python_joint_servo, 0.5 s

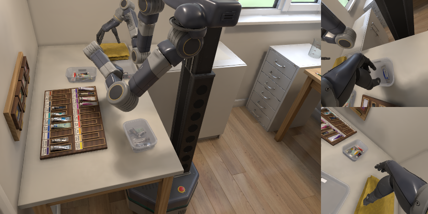R joints 65 13 14 115 37 -115 -59, 252 -461 153, 0 0 -100, 100 0 0, 96, tips 15 -12 123, 21 106 124, 4 106 125, -13 107 122, -28 104 102. L joints 2 51 -77 83 -98 86 102, 283 -95 92, 6 -1 -100, 88 48 4, 15, tips 14 -26 124, 15 -68 125, 7 -43 74, -10 -40 66, -21 -39 59. Torso joints 666. Base. Camera 451 947 804, -30 -72 -63, -95 31 9
right.servo_j([1.141, 0.234, 0.248, 2.009, 0.649, -2.011, -1.034])
right.gripper.move(0.096)
right.move_thumb(0.015, -0.012, 0.123)
right.move_index(0.021, 0.106, 0.124)
right.move_middle(0.004, 0.106, 0.125)
right.move_ring(-0.013, 0.107, 0.122)
right.move_little(-0.028, 0.104, 0.102)
left.servo_j([0.041, 0.883, -1.340, 1.450, -1.706, 1.503, 1.786])
left.gripper.move(0.015)
left.move_thumb(0.014, -0.026, 0.124)
left.move_index(0.015, -0.068, 0.125)
left.move_middle(0.007, -0.043, 0.074)
left.move_ring(-0.010, -0.040, 0.066)
left.move_little(-0.021, -0.039, 0.059)
torso.move(0.666)
base.move(0.000, 0.000, 0.000)

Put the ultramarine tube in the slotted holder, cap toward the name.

right.servo_j([1.141, 0.234, 0.249, 2.009, 0.649, -2.012, -1.034])
left.servo_j([-0.286, 1.068, -1.383, 1.126, -1.545, 1.787, 1.257])
left.move_thumb(0.015, -0.026, 0.124)
left.move_ring(-0.010, -0.041, 0.066)
